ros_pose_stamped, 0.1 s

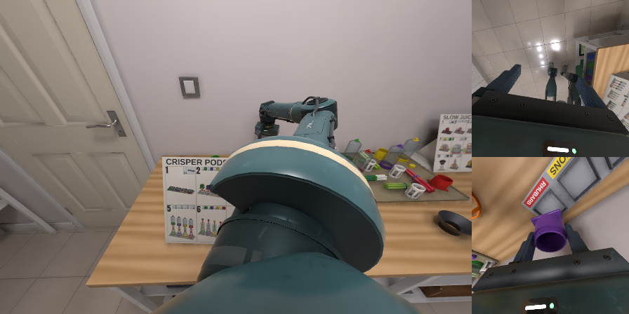R 167 -810 121, -2 -20 -98, 100 -5 -1, 57. L 472 236 385, 0 0 -100, 0 -100 0, 110. Base. Head -69 37. Camera 60 -81 569, 29 -75 -60, -93 -36 0
right_pose: {position: {x: 0.1668, y: -0.8099, z: 0.1211}, orientation: {x: 0.721, y: 0.685, z: -0.076, w: 0.065}}
right_gripper: {position: 0.0570}
left_pose: {position: {x: 0.4725, y: 0.2359, z: 0.3850}, orientation: {x: 1.000, y: 0.000, z: 0.000, w: 0.000}}
left_gripper: {position: 0.1100}
base: {forward: 0.0000, left: 0.0000, turn_left: 0.000}
head: {pan: -1.204, tilt: 0.641}

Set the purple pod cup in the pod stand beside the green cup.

right_pose: {position: {x: 0.1696, y: -0.8088, z: 0.1301}, orientation: {x: 0.718, y: 0.688, z: -0.076, w: 0.065}}
right_gripper: {position: 0.0512}
head: {pan: -1.203, tilt: 0.640}
